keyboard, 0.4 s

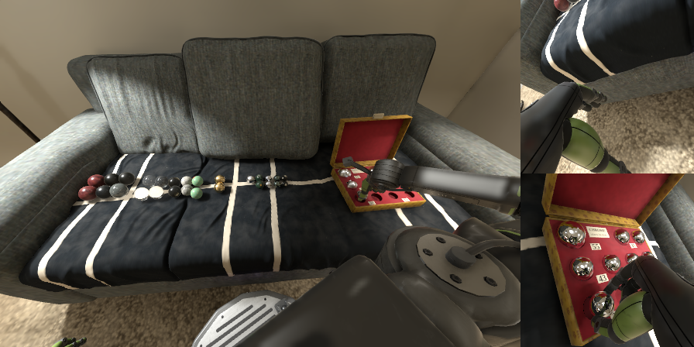R 385 514 407, 0 100 0, 65 0 76, 20, tips 16 23 124, 15 70 125, 7 45 63, -10 43 56, -22 42 50. L -426 605 -43, 0 100 0, 50 0 -87, 96, tips 15 12 123, 21 -106 124, 4 -106 125, -13 -107 122, -28 -104 102. Base. Head -30 45. Camera 580, 0 71 71, 100 0 0

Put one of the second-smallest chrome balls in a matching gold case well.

R> d1 f14 s2 x14 thumb -1 -15 4 index -2 15 4
